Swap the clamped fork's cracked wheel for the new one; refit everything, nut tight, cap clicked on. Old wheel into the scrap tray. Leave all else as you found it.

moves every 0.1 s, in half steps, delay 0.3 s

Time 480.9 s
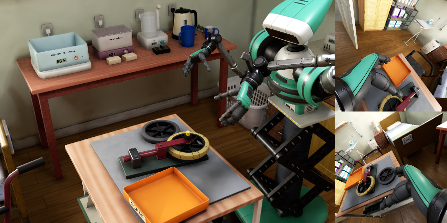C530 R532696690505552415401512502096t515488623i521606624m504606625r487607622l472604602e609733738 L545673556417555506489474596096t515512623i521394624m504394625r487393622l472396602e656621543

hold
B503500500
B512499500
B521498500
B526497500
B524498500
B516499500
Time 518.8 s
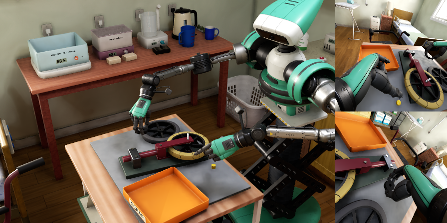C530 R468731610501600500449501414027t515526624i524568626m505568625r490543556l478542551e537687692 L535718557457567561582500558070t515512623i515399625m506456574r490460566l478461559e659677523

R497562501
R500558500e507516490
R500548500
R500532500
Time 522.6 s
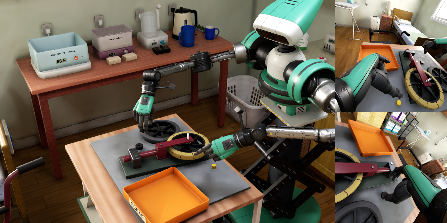C530 R476724606499600500471500404049t514515625i524579626m506579626r490540566l478539559e536684691 L535718557457567561582500557070t515512623i515398625m506456574r490460566l478461559e659677523

R560492475500460500500
R560494475500460500500
R560494475501460498500
R556500477501460498500
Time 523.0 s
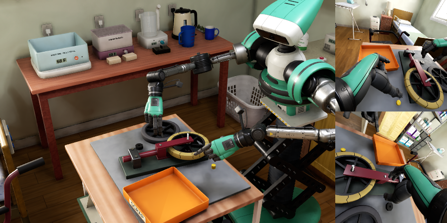C530 R488723600499600500499500400049t514515625i524579626m506579626r490540566l478539559e537686690 L535718557457567561582500557070t515512623i515398625m506456574r490460566l478461559e659677523

R546512480500466500500
R536524485498476499500
R523532491498486499500
R509532497
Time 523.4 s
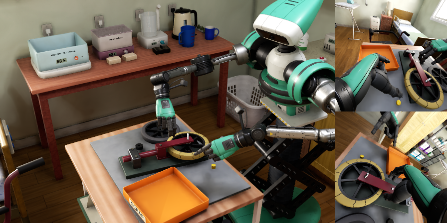C530 R500722595499600500527501404049t514515625i524579626m506579626r490540566l478539559e537686685 L535718557457567561582500557070t515512623i515398625m506456574r490460566l478461559e659677523

R503522499
hold
R500500500
hold
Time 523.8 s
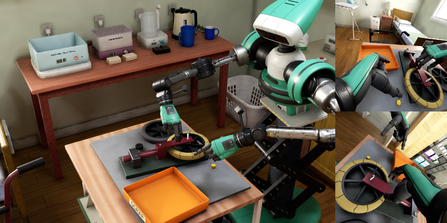C530 R504728594500600500535500406049t514515625i524579626m506579626r490540566l478539559e539689683 L535718557457567561582500557070t515512623i515397625m506456574r490460566l478461559e659677523

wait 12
R500502500
R500514500
R499526502502502501500t501502500i500498500m500499500e501504503
R498534503m500498500e501506503
R498530503
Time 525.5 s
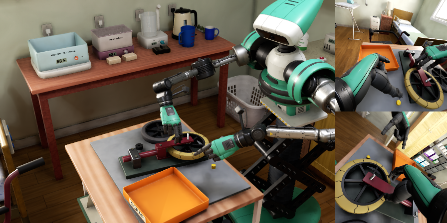C530 R504729593500600500535500406049t514515625i524579626m506579626r490540566l478539559e539690684 L535718557457567561582500557071t515512623i515397625m506456574r490460566l478461559e659677523

R499520502
hold
hold
Rt500503500i500495500m500496500
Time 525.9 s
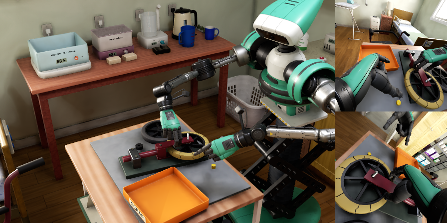C530 R504735594499600500534501406046t515516625i524578626m506577626r490540566l478539559e539691684 L535718557457567561582500557071t515512623i515397625m506456574r490460566l478461559e659677523

Rt500505500i500493500m500494500
Ri500493500
Rt500505500i500492500m500494500
Rt500505500i500492500m500494500
